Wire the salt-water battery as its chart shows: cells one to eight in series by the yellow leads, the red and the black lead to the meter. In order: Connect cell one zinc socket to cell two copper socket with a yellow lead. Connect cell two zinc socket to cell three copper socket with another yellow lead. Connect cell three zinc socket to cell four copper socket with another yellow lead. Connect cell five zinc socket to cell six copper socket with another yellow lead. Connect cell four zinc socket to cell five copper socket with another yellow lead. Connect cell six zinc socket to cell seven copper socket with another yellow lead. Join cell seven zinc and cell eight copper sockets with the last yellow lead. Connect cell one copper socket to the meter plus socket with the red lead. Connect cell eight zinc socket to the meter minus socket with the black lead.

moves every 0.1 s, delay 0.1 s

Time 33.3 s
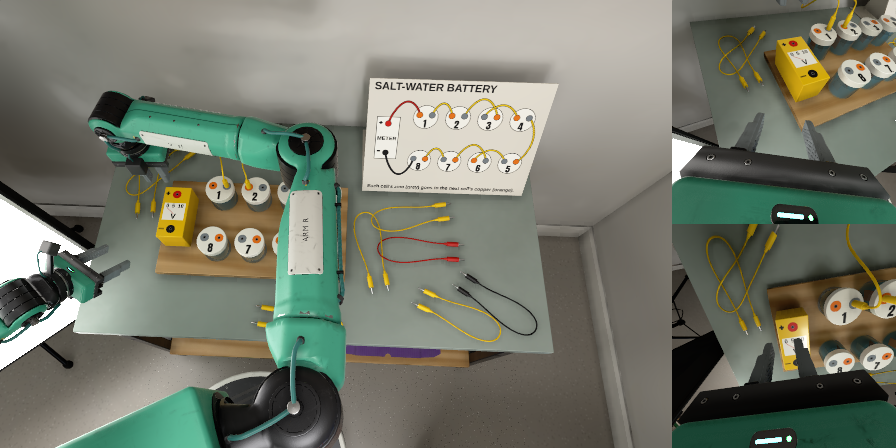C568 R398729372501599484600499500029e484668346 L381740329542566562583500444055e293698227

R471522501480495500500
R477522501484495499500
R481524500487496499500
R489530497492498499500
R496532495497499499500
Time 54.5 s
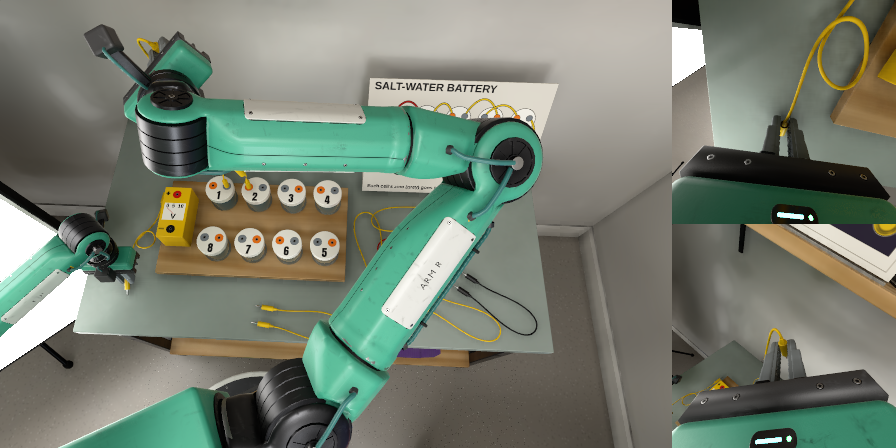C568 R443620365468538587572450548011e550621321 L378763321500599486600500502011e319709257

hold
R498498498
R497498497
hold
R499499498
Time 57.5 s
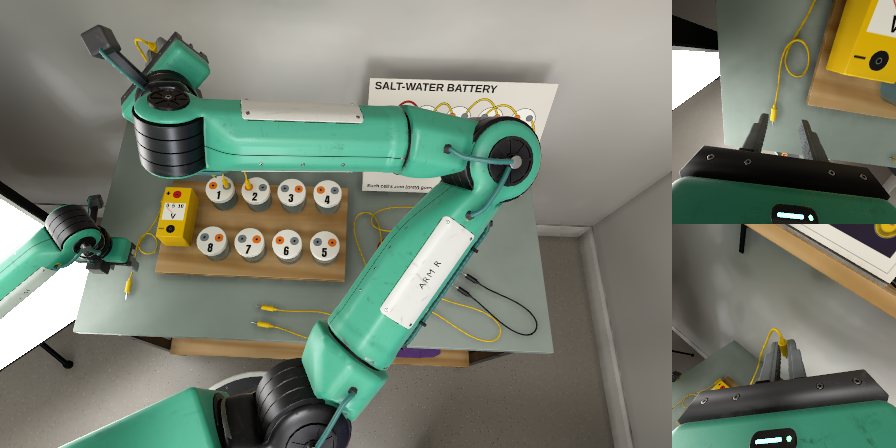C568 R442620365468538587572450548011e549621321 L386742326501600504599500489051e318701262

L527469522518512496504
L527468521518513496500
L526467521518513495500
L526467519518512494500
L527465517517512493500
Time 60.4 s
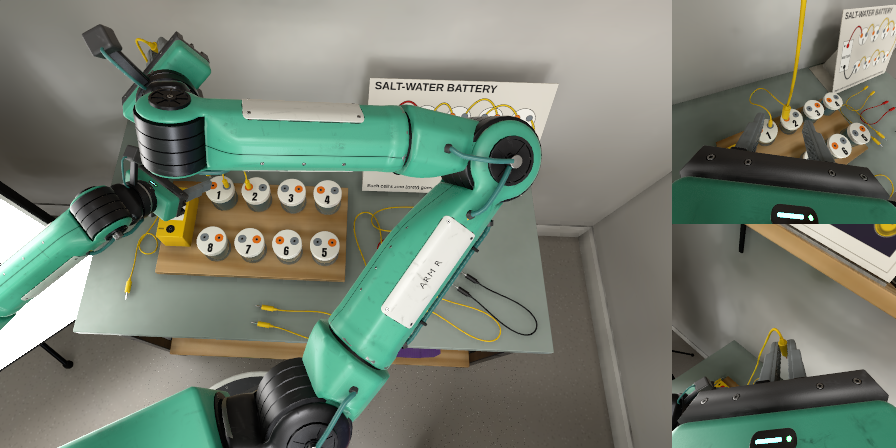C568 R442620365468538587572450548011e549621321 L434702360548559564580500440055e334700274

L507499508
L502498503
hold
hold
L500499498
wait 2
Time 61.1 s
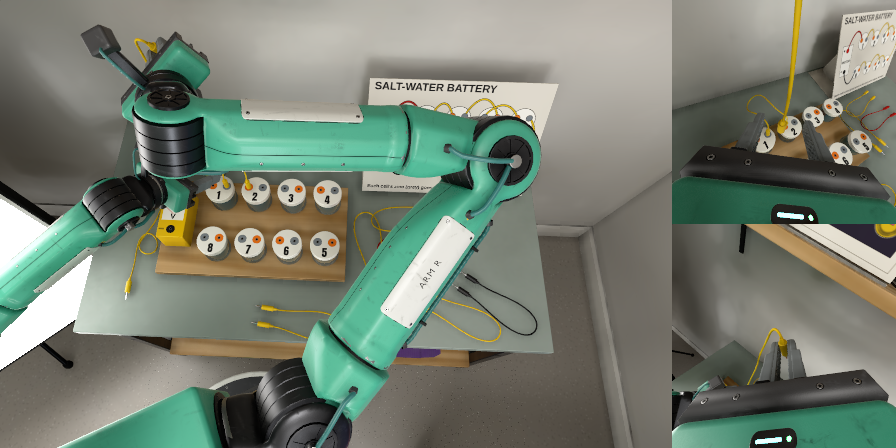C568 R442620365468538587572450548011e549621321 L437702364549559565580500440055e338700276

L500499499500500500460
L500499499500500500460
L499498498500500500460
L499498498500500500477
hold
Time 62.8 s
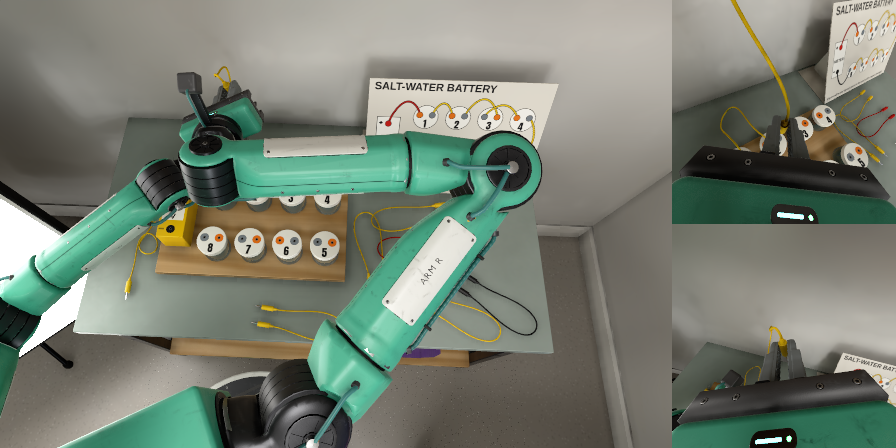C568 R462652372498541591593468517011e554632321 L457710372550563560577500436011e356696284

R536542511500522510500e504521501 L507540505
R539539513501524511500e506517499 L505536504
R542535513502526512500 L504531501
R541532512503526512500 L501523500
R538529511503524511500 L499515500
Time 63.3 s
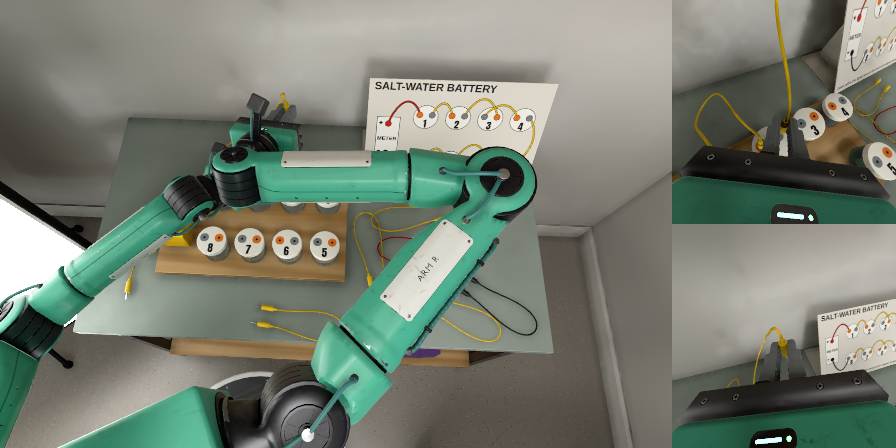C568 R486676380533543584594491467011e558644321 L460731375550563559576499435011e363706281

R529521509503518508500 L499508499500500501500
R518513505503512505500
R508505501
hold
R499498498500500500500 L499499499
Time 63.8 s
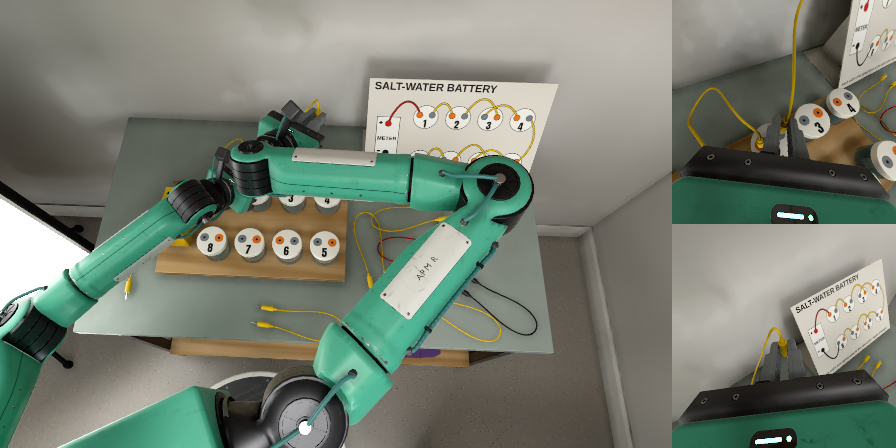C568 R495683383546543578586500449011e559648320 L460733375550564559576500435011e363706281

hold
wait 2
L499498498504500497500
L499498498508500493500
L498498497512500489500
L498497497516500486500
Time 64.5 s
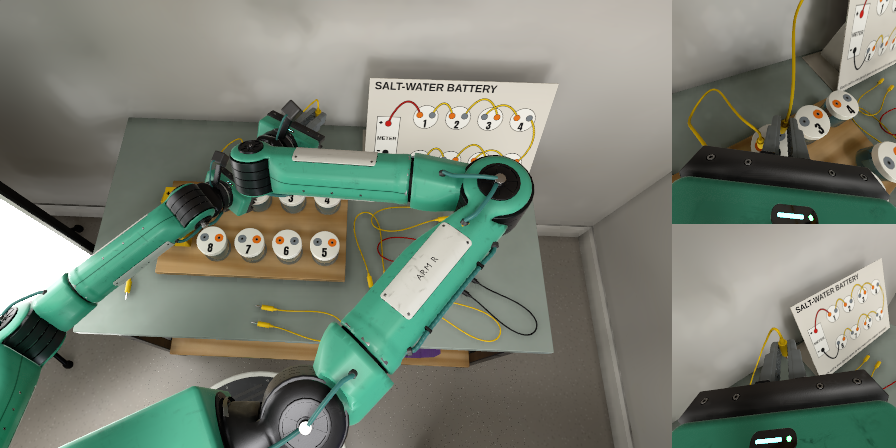C568 R495683383546543578586500449011e559648320 L460733375554555563576500435011e360712276

L498498497514500488500
L499498497510500492500
hold
L500499499502500499500
L500498499
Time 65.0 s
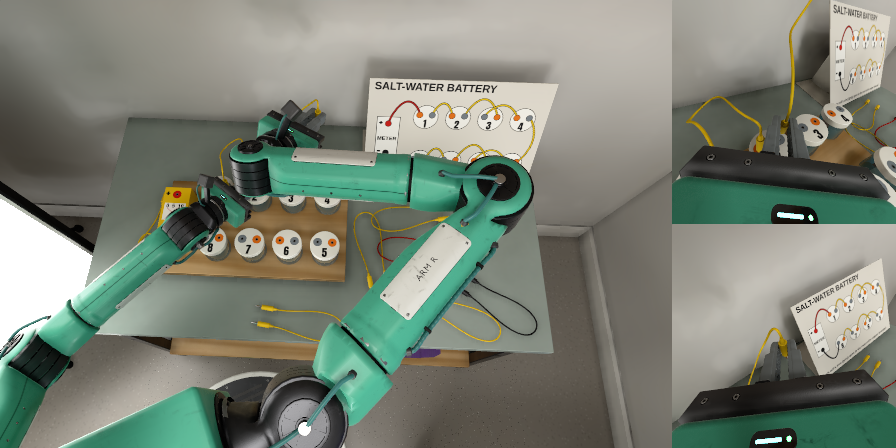C568 R495683383546543578586500449011e559648320 L459733374561534572576500435011e359721269

hold
hold
hold
L499502499
L499505499
L499507499
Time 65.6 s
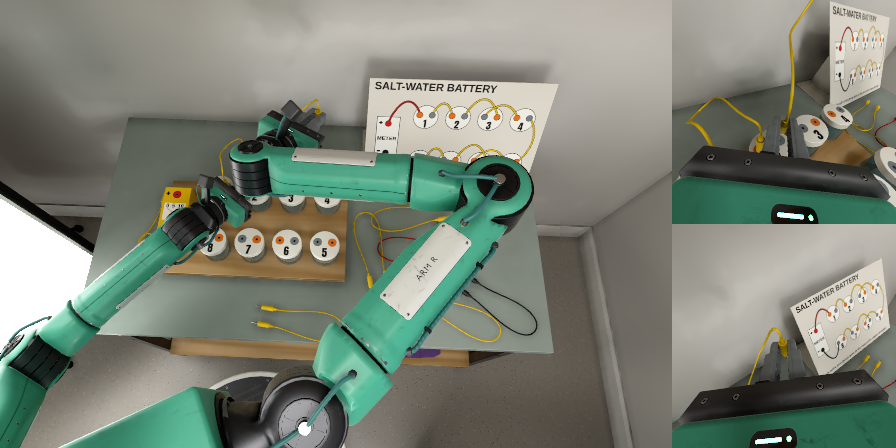C568 R495683383546543578586500449011e559648320 L459733374561534572576500435011e359721269

L500507499
L500506499
L500507499
hold
L500507499
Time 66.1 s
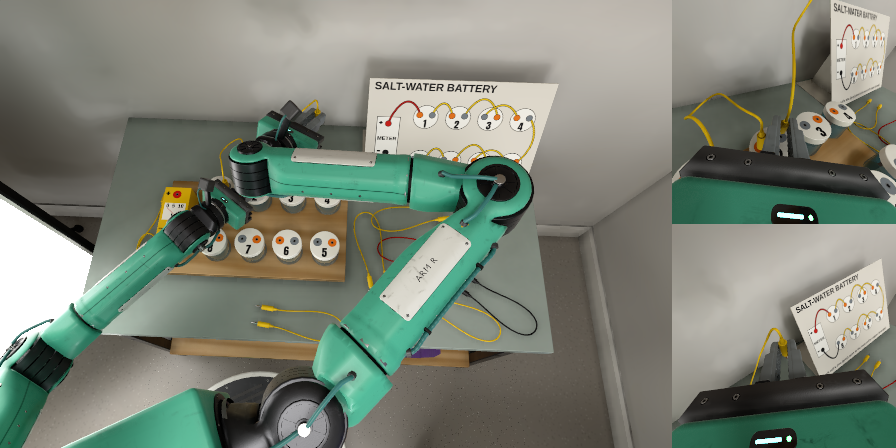C568 R495683383546543578586500449011e559648320 L459735374561532572576501435011e360722268

hold
hold
L500503499
L500499499e497493505
L500496499
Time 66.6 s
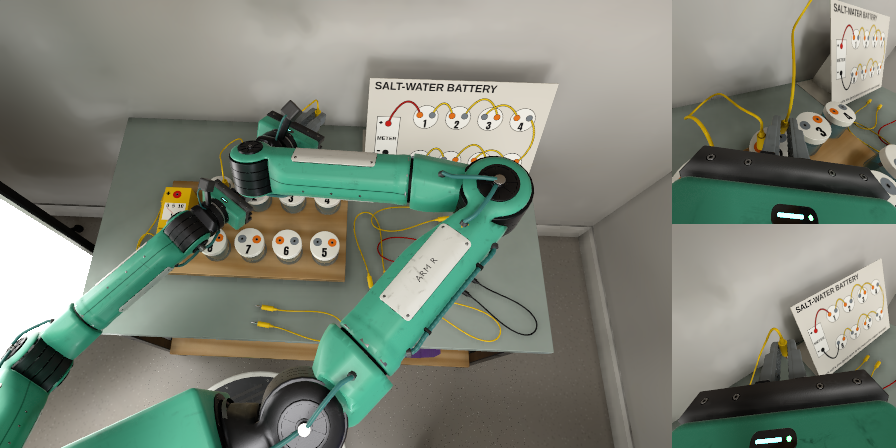C568 R495683383546543578586500449011e559648320 L459735374561534572576501435011e360722269

L500493499
L500492498
hold
hold
hold
L500501500
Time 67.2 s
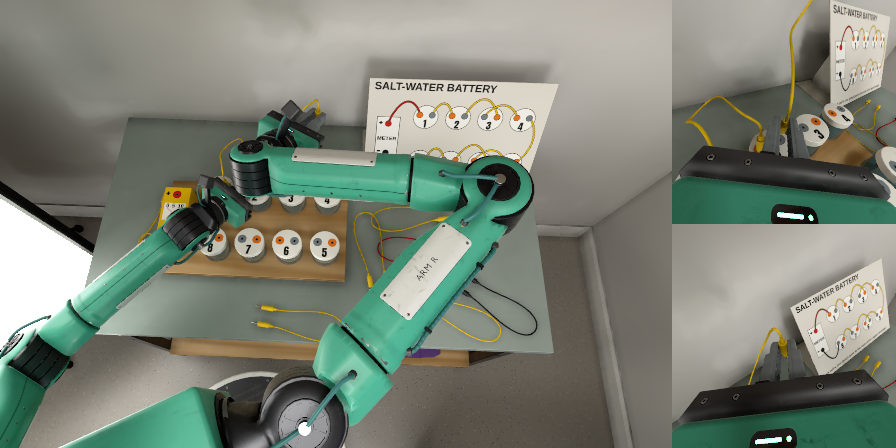C568 R495683383546543578586500449011e559648320 L460733374561534572576500435011e359721269

L500503500
L500505499
L500506499
L500505499
L500506499
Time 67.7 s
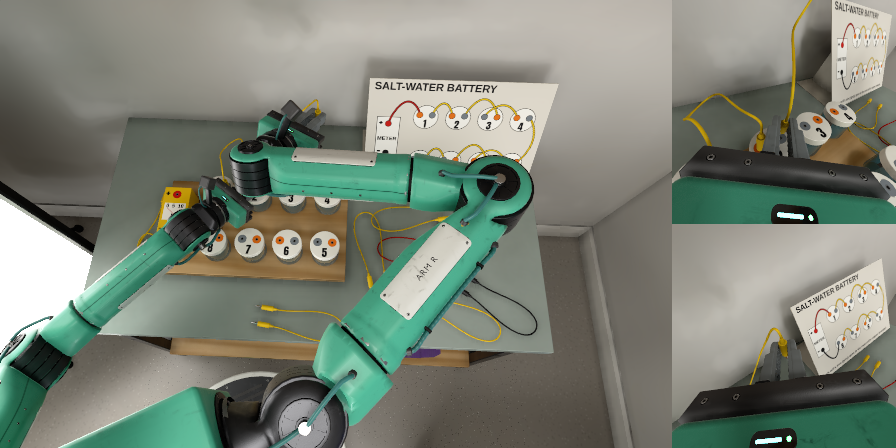C568 R495683383546543578586500449011e559648320 L460735375561534572576500435011e360721269

L500507499499500500500
hold
hold
L500503499
L500499499
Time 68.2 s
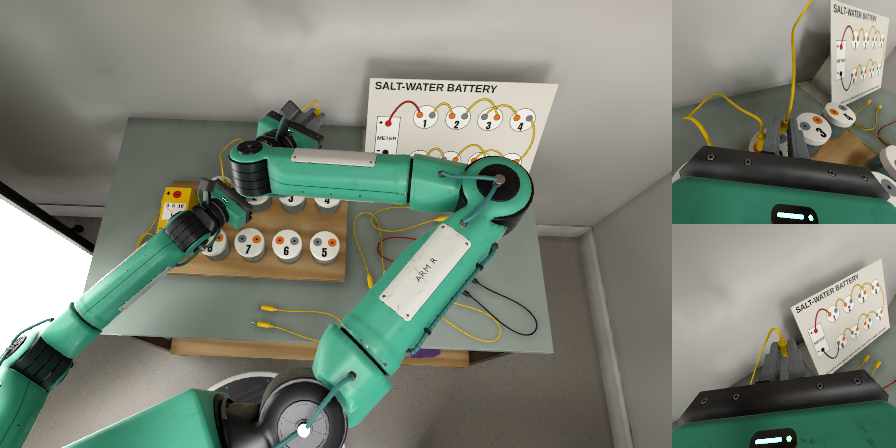C568 R495683383546543578586500449011e559648320 L460735374561532572576501435011e360722269

L500495499
L500492499
hold
hold
hold
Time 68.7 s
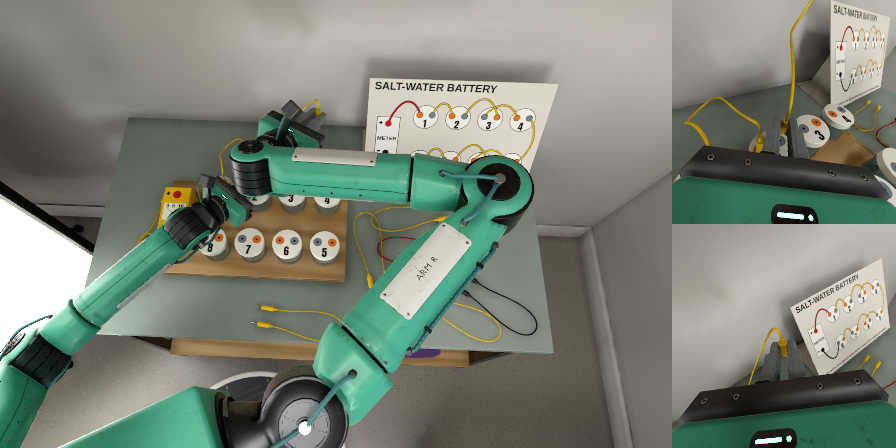C568 R495683383546543578586500449011e559648320 L460734375561534572576500435011e360721270

hold
L499497499497500503500
L499496499493500506500
L501497500488500510500
L501498500484500513500e505464526
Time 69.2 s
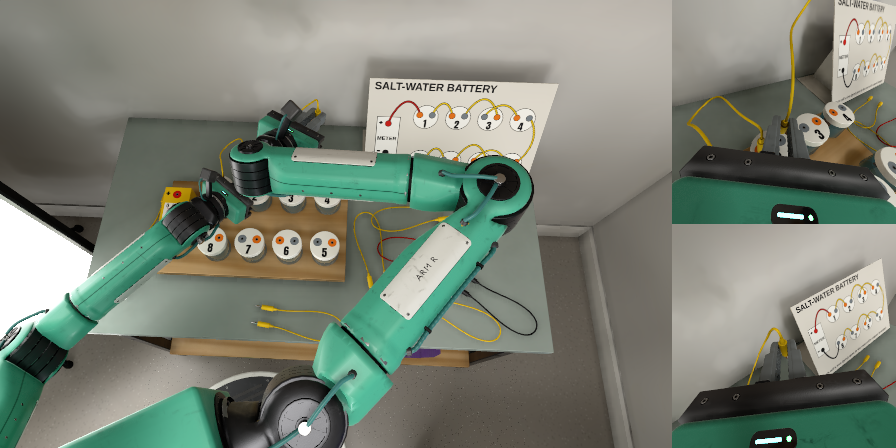C568 R495683383546543578586500449011e559648320 L460733375559543569576500435011e359718272

L500498499486500512500
L500499498491500508500
L499499498495500504500
hold
hold
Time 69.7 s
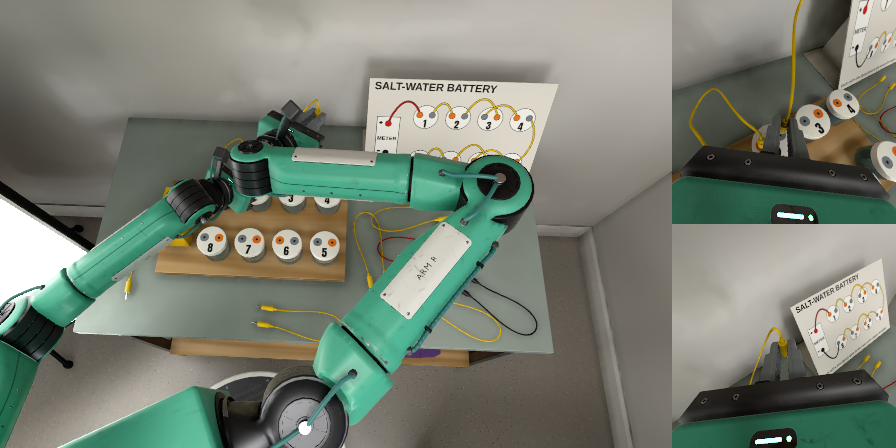C568 R495683383546543578586500449011e559648320 L460733375550563559576500435011e362705281

hold
L500502499
L500506499
L499508499
L499507499
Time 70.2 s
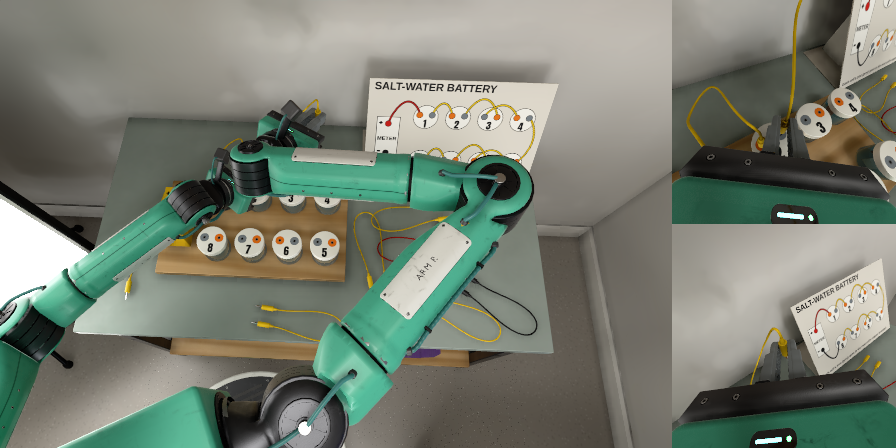C568 R495683383546543578586500449011e559648320 L460735375550563559576500435011e362706281

L500506499
L500505499
L499504499
hold
hold
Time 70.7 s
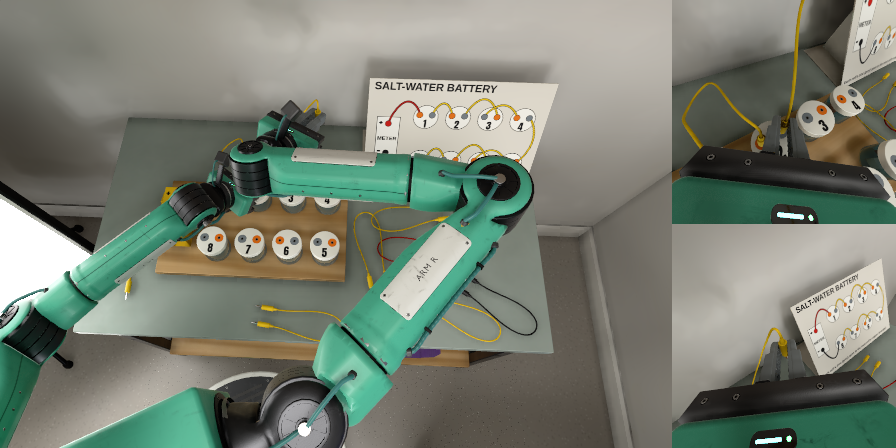C568 R495683383546543578586500449011e559648320 L460737375551563559576500435011e363707280

hold
L500504499
L500508499
L499511499
L499513499
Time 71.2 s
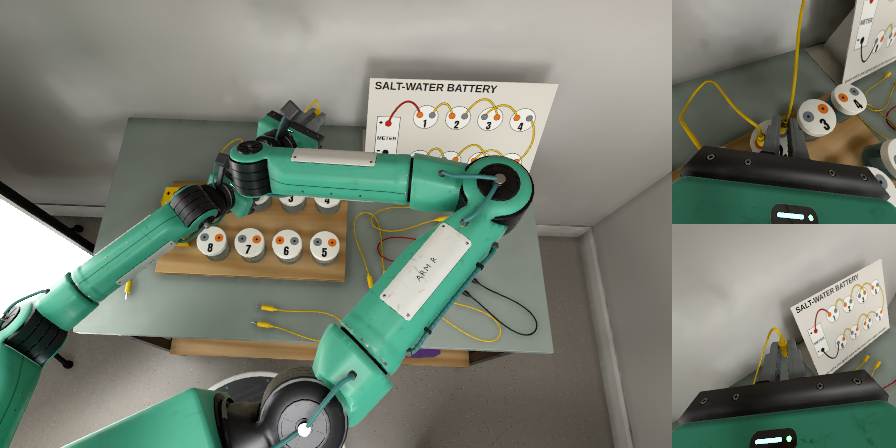C568 R495683383546543578586500449011e559648320 L460739375551562560576500435011e363708280

L499512499
L499509499
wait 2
L499504499
L499499499
L499498499
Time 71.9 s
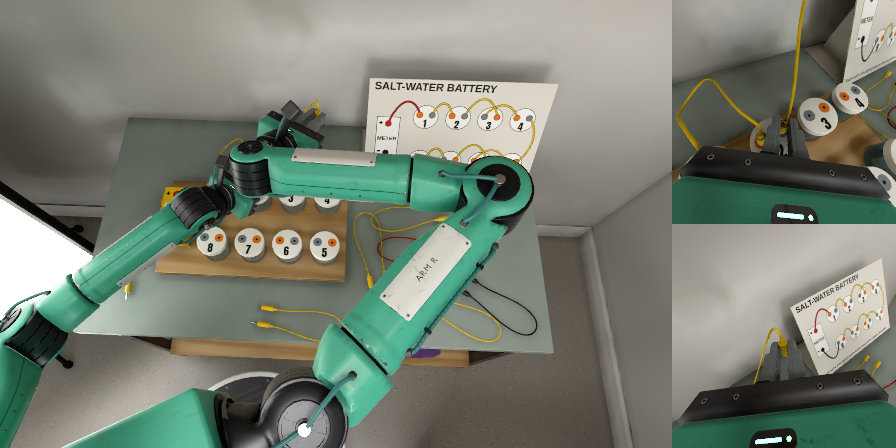C568 R495683383546543578586500449011e559648320 L460740375551562559576500435011e363708279

hold
hold
hold
L499498499500500500510
L499498499500500500508
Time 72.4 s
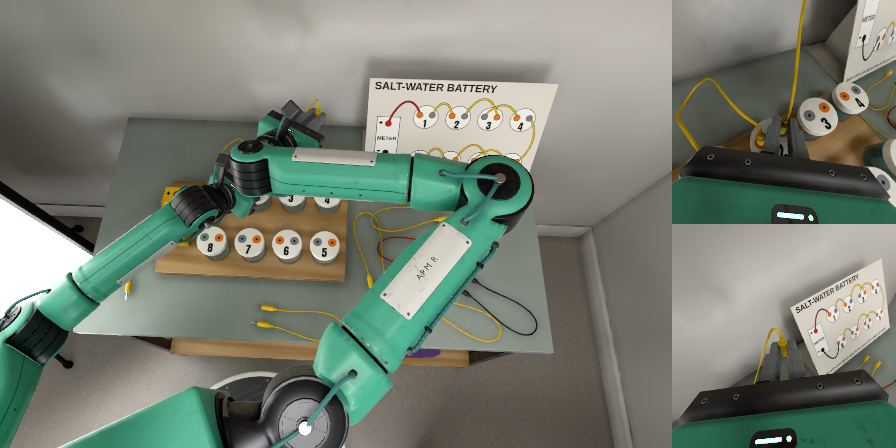C568 R495683383546543578586500449011e559648320 L460739375551563559576499435014e363708280

hold
hold
hold
L498498497
L496495495500500500503
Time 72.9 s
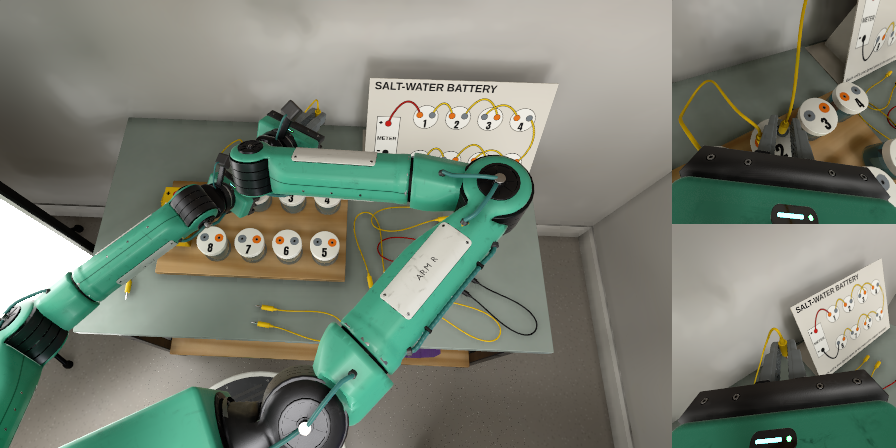C568 R495683383546543578586500449011e559648320 L460739375550563559576500435019e363708280

L490488490
R499499498 L483480487
R497501498 L473474489501499500500
R495505498 L464472493500498500506
R488516498500501500500 L455478501500496500500
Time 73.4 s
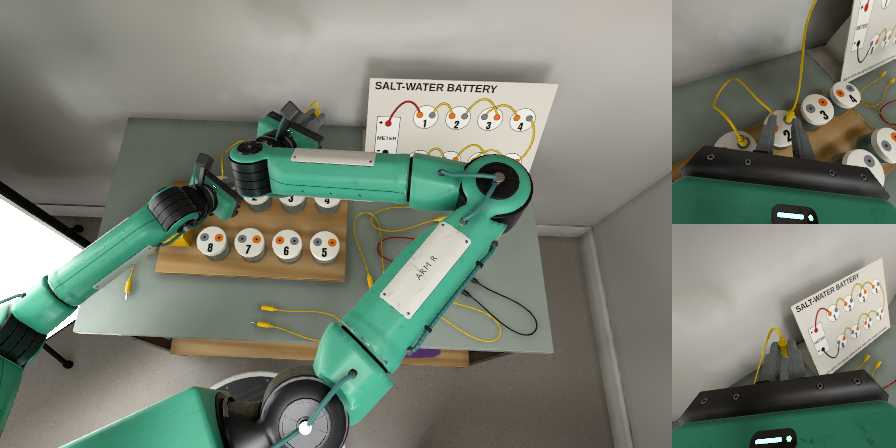C568 R494685383546543578586500449011e558648321 L448729370549563560577500436027e350706277

R482527498e479503518 L451486508500494500500
R477536498500501500500e473506522 L454492511500494500500
R476540497500501500500e469511523 L463495510500495500500
R481540494e473511519 L477497506500497500500
R488539491e476505515 L490498501500499500503
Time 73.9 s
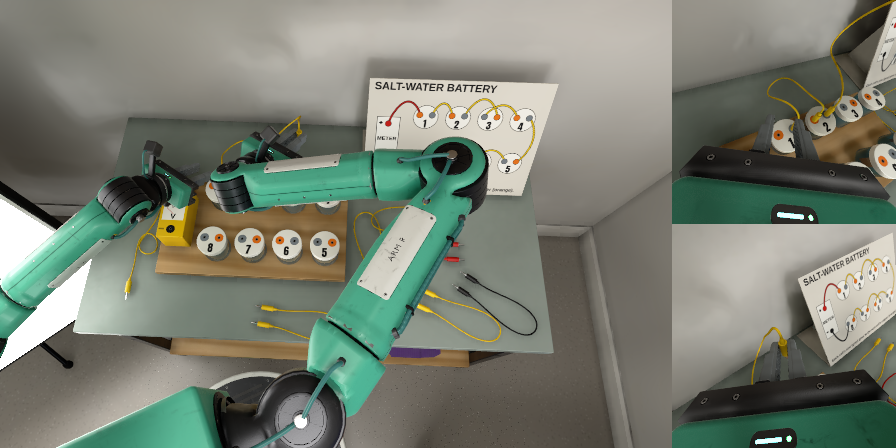C568 R484702382548543577585500447011e547651330 L427725375544563564583500444027e339704274

R494537489e482507511 L497499499
R498536487
R499536487
R499534489
R499531490
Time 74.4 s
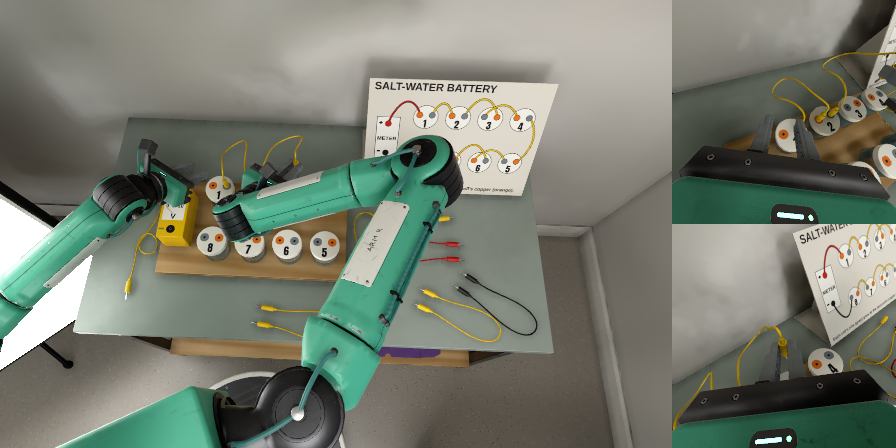C568 R482723377548542577585500447011e539657335 L426725375544563564583500444030e338703274

R499526491e490511505
R499517493e491507504
R499508496499501500500
R499503498
hold
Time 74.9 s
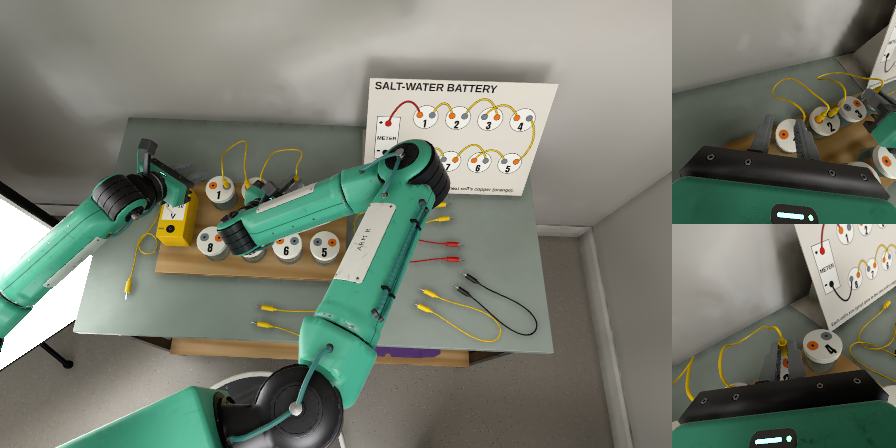C568 R482734374548543576585500447011e534664337 L426725375544563564583500444030e338703274

hold
hold
hold
hold
R501498499
hold
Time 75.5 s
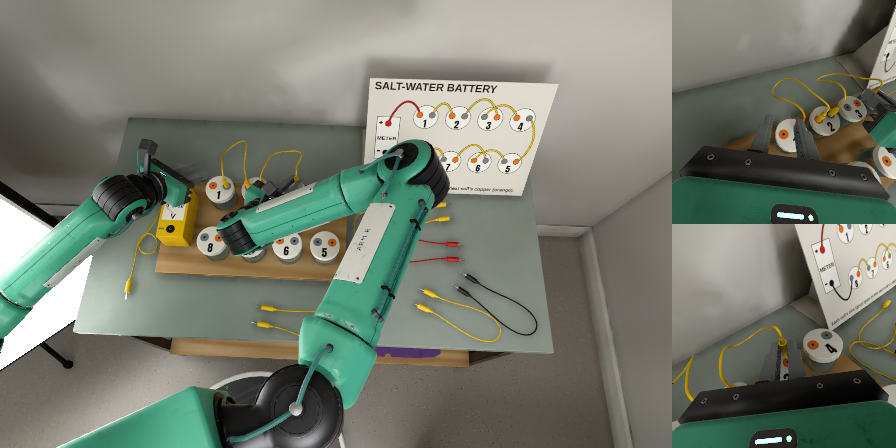C568 R482734374548543576585500447011e535663337 L426725375544563564583500444030e338703274

hold
hold
R499502499
R499506499
R499507498
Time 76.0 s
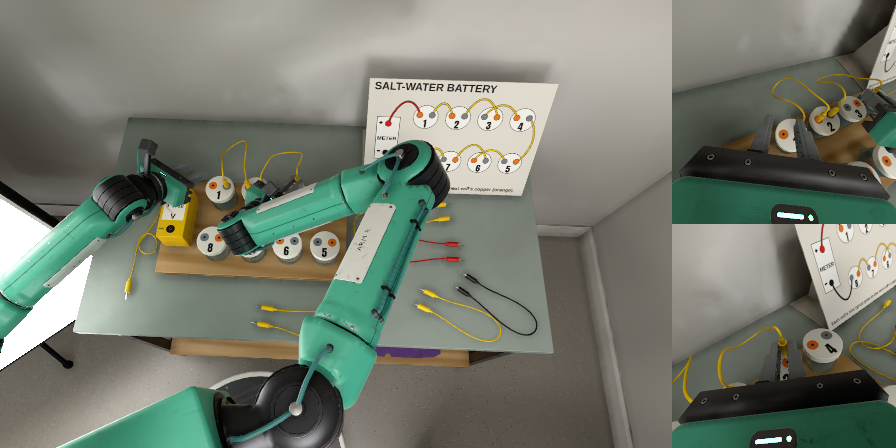C568 R482735374548543576585500447011e534664337 L426725375544563564583500444030e338703274

R499507498
R499507499
R500505499
hold
R499501499
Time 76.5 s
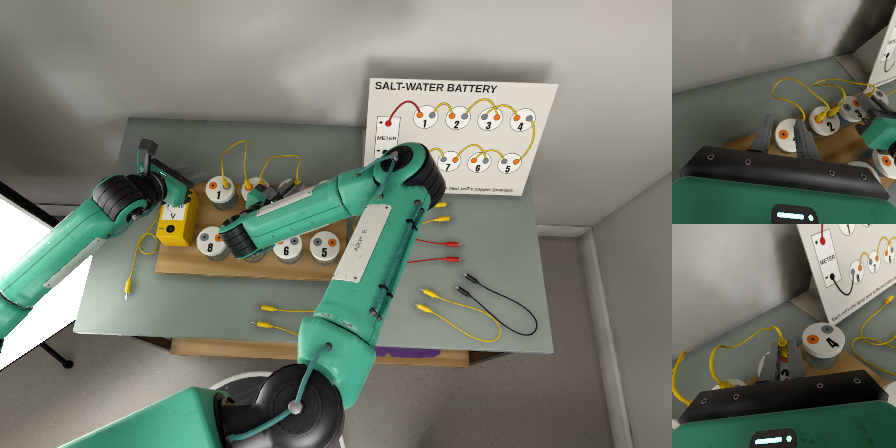C568 R482739374548543576585500447011e533666338 L426725375544563564583500444030e338703274

hold
hold
R500504499500499501500
R499508499
R499511499
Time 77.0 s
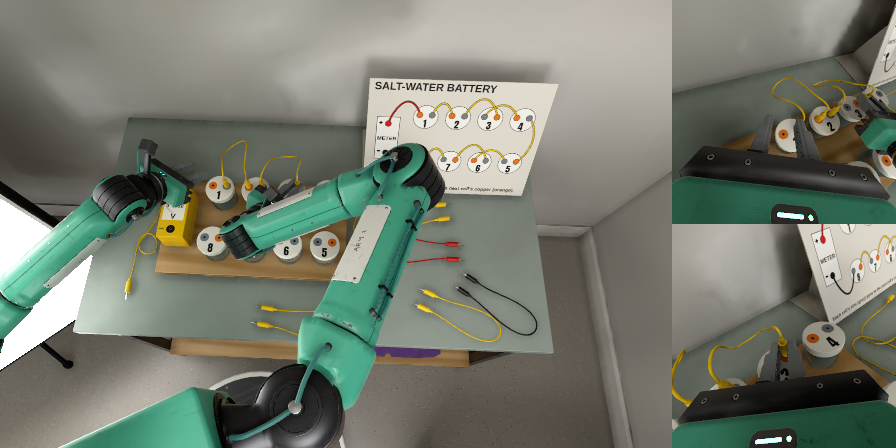C568 R482740374548542577585500447011e533667338 L426725375544563564583500444030e338703274

R499510499
R499509499
R499506499
hold
hold
hold
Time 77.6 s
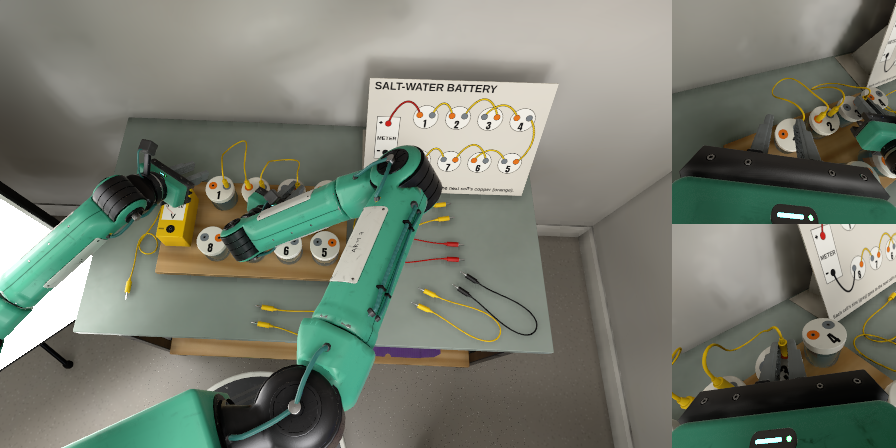C568 R482741374549541577585500447011e532668338 L426725375544563564583500444030e338703274

R499502499
R499499499
R499498499
hold
hold
hold
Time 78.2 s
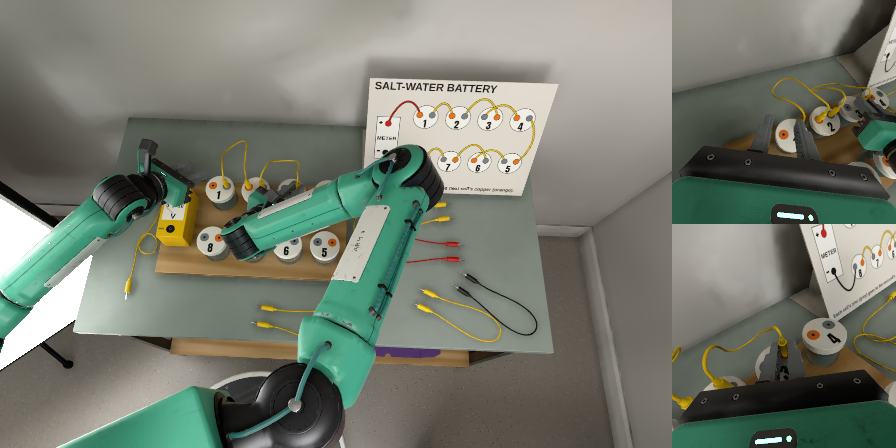C568 R482741374548543576585500447011e533668338 L426725375544563564583500444030e338703274

R499498498500500500510
R499498498500500500508
hold
hold
L500498498
R498498497 L501492494
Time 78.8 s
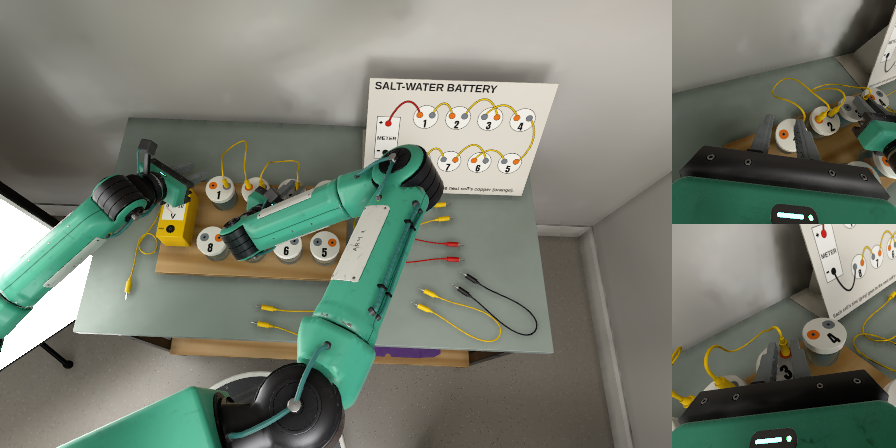C568 R482741374548543576585500447019e533668338 L426725375544563564583500444030e338703274

R496496494500500500503 L502484490501499500500
R493489488 L505471482501499499500
R489481483501500500517e493494504 L507459475501499499500e491488502
R485472487500497500500e493488504 L508452470502499499500
R482467495499495501517e499485502 L508450469501499499500
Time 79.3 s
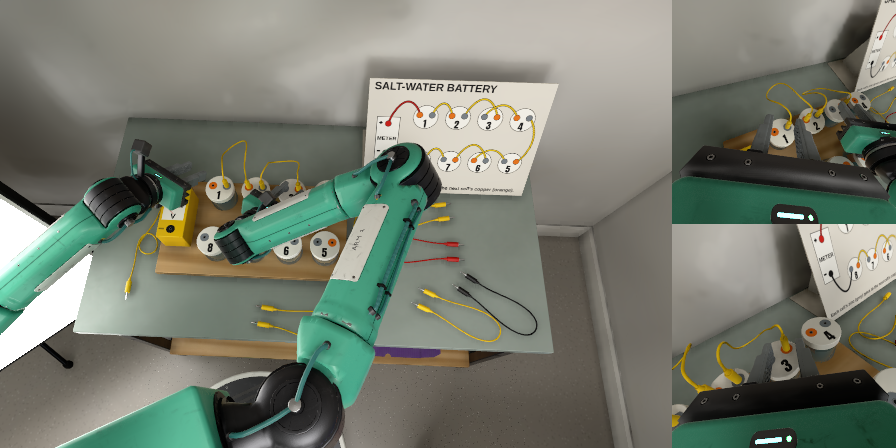C568 R478735369547543577585500448037e531665339 L429710366543562566584500445030e334699274

R483472503498493501500e501486500 L508451470501498499500
R485480508498493500500e501486501 L507455470500498500500
R491490506499495500500 L497473471494496503500
R496496502 L485492473488494507500
L473513475482492510500
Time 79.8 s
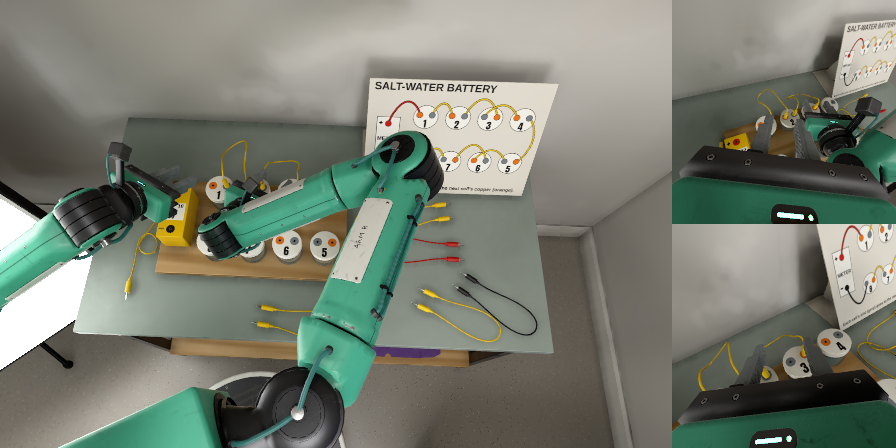C568 R471725371538546580590499457054e532659339 L430690350538566565587500450030e332690278

L464529476477490511500
L460536477475489511500
L459538477473489511500
L460538477472489510500
L460538476472489509500e488488497
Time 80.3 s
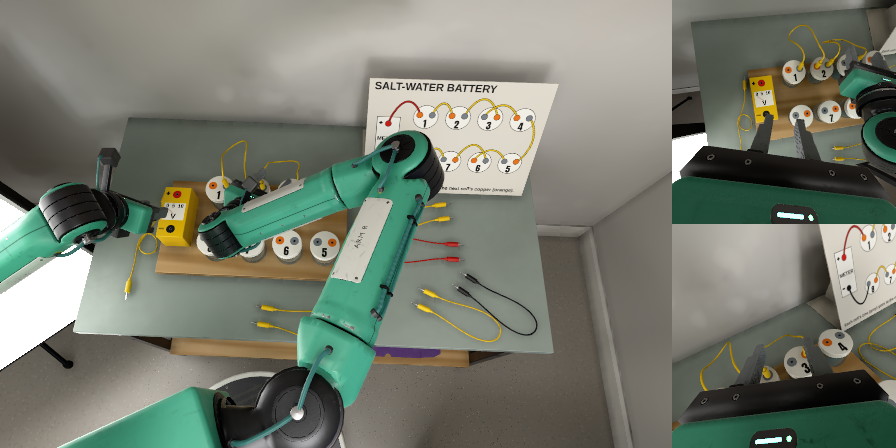C568 R470725371538546580590500457054e532659339 L410706338512593534595499468030e327688276

L459539476472489508500e481474497
L458537477472489506500e483475497
L459536477472489505500e486480496
L461536478473489504500e491486497
L467536480477491502500e495497497
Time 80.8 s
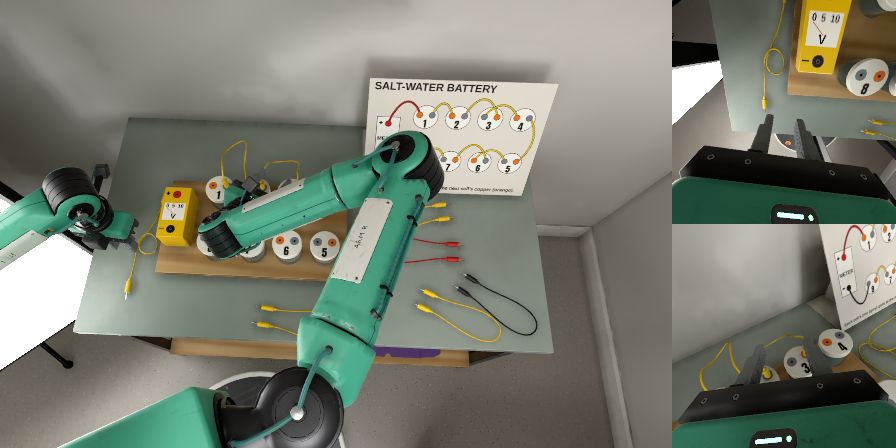C568 R470725371538546580590500457054e532659339 L388728326498598482599500488030e319676274

L474536483482493501500e498509496
L484536488489496501500
L494533492496498500500
L499524495499500500500
L499515497
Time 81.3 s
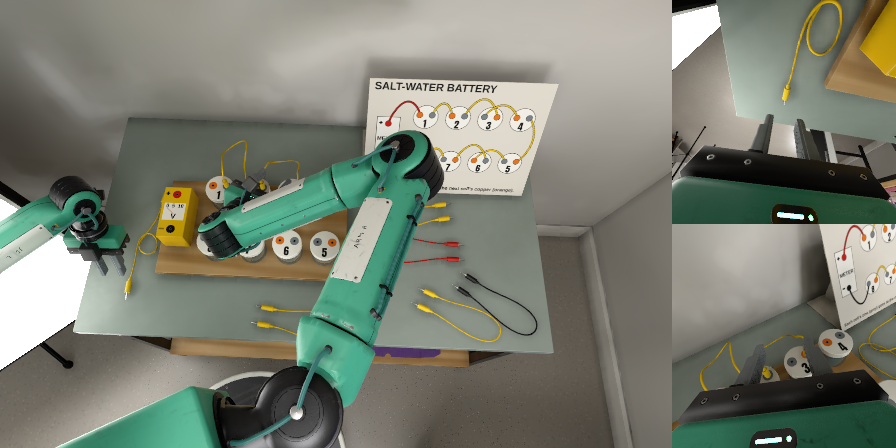C568 R470725371538546580590500457054e532659339 L378747319500591459600500498030e319683272

L500507498
hold
hold
hold
hold
L499507497
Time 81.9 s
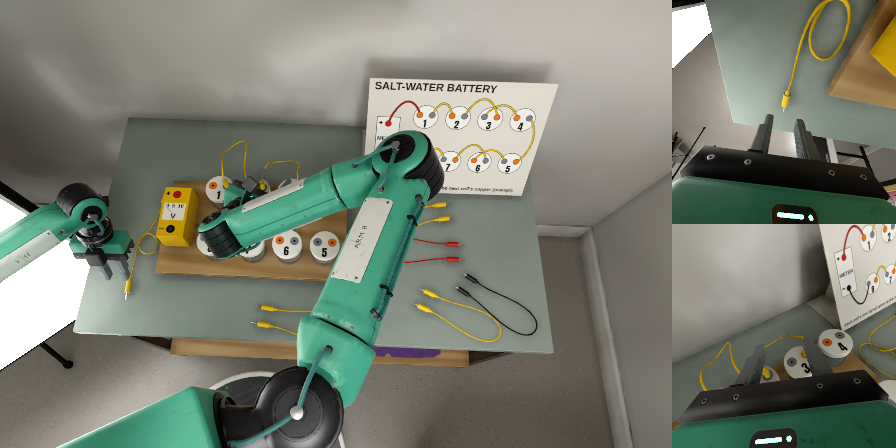C568 R471725371538546580590500457054e532659339 L378750319499591459600500497030e319684271

L500515495
L500522494
L500525494500501500500
L500522495
L500516496
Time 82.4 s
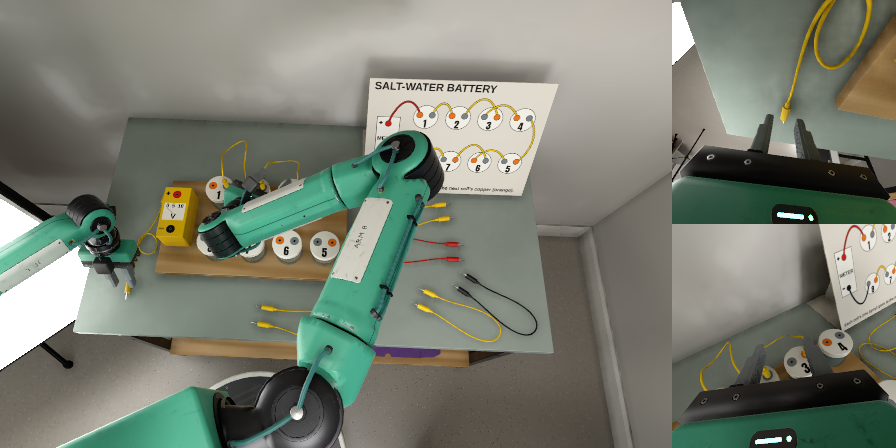C568 R470725371538546580590500457054e532659339 L378760317499591459600500497030e320688270

L500511498
L500508498
hold
hold
hold
L500502498500500500490
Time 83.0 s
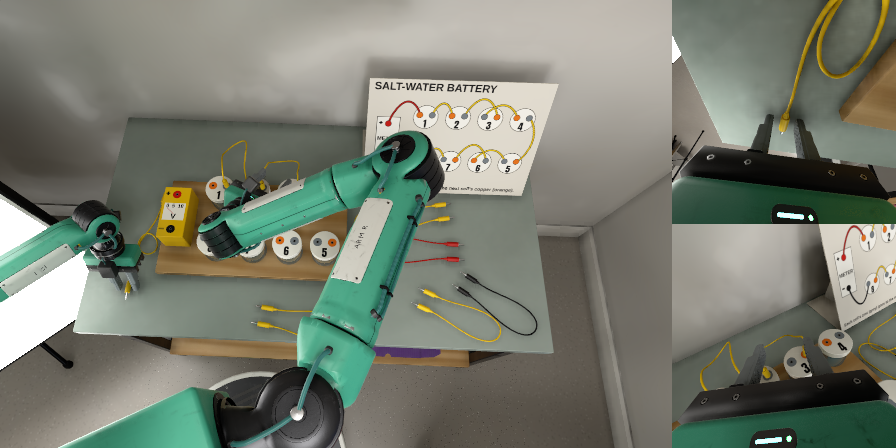C568 R471725371538546580590500457054e532659339 L379764317499591459600500497030e321691270

L500501498500500500470
hold
hold
hold
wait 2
L500496498
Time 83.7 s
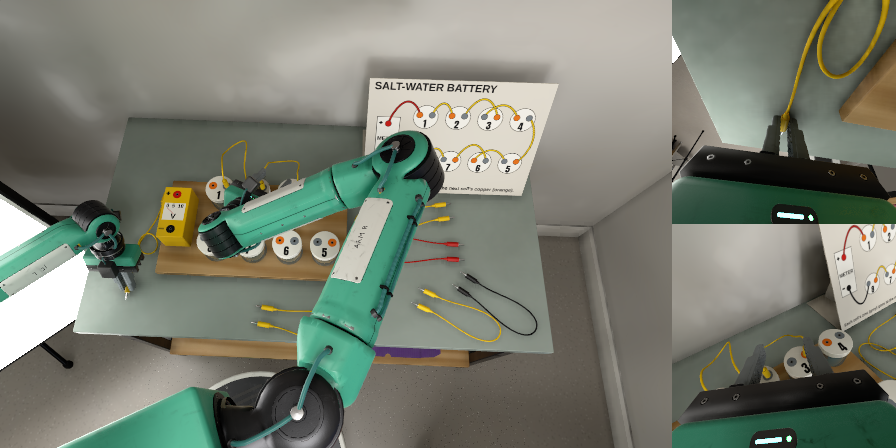C568 R471725371538546580590500457054e532659339 L379764317499591459600500497011e321691270

L500489498
L500477501502500501500
L500466506504501502500
L501459515509502503500
L503456525514502505500
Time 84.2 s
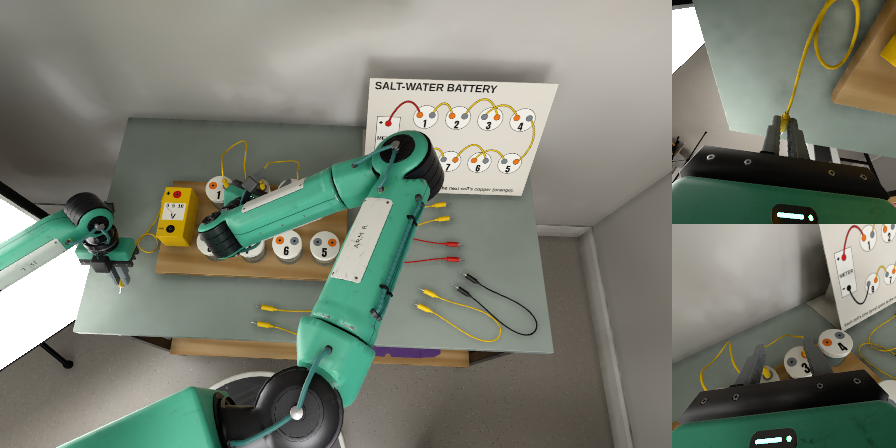C568 R470725371538546580590500457054e532659339 L379753319496593464600502496011e319686271

L503456534519504508500
L504455541523505509500
L504455543524507509500
L504456542524508509500
L504456542524508509500
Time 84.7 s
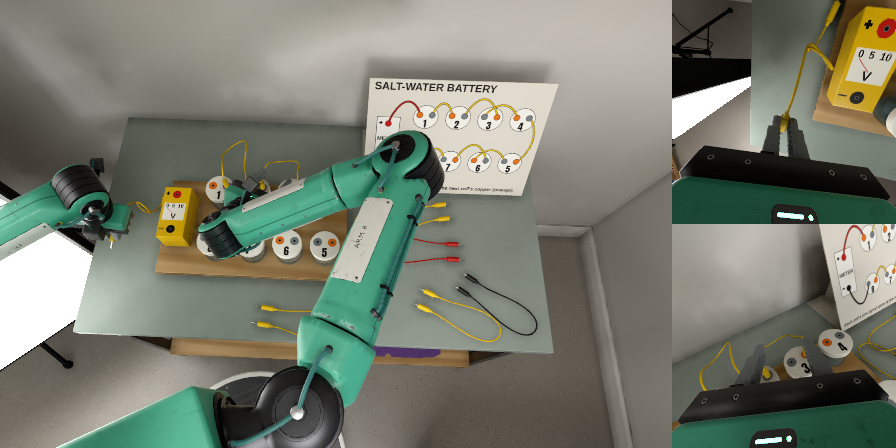C568 R471725371538546580590500457054e532659339 L381729340480598503597520490011e321669277

L504455542524509508500
L503455543524511508500
L503456542524512508500
L503456540523512507500
R499499498 L503456537522512506500
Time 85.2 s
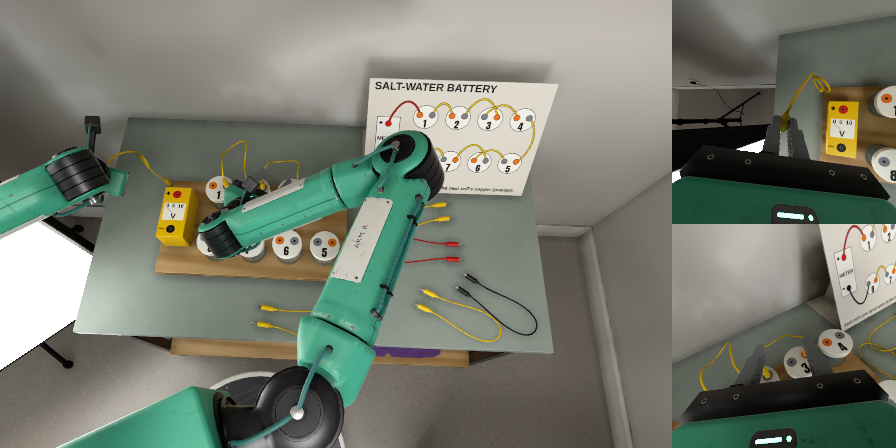C568 R471725371538546580590500457054e532659339 L383703366471580553589542485011e325652280

R495498498500499500500 L502455529520511505500
R490497498500497501500 L500454519517510503500
R478496498499493501500 L499454509513508500500
R466494497497489501500 L499454501510506499500
R457493497497486501500e479493508 L499454499509505498500e488483489
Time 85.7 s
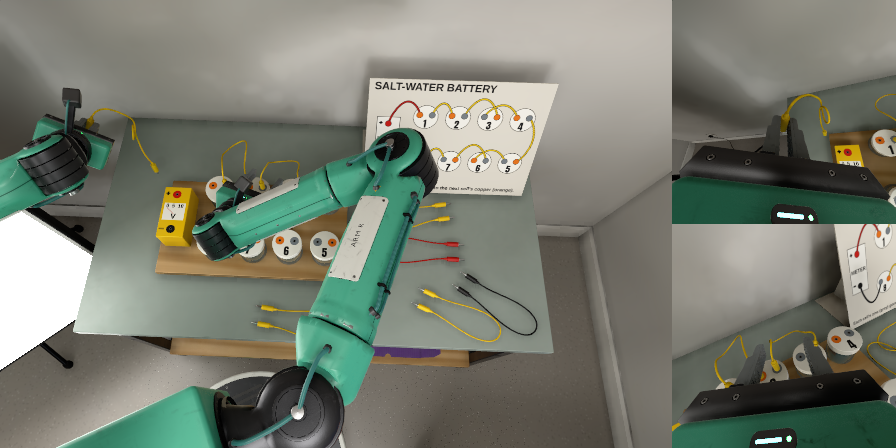C568 R463724371531548582593500464054e529659340 L384680376479561577585550484011e322645278

R452492496497485501500e475492509 L500453499510506498500
R451493496496484501500e476493508 L499454498509505498500
R451493496495483500500e478493506 L499454498509505498500
R451492496495482500500e480492505 L499453499509505498500
R451492495495481500500e482492504 L500454498509506498500
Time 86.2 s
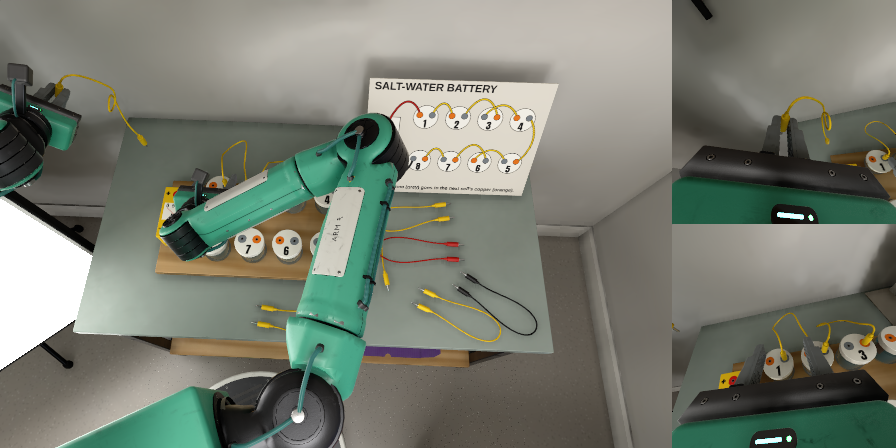C568 R434720369503555583600499497054e515654344 L384652376490545589585550484011e315635271

R450491494494478500500e488489503 L500459498509505499500
R451491493494475499500e491489501 L500467498507504499500
R455492492494474499500e493487500 L500476499505503499500
R460492492494476498500 L499487499
R470492494496482499500
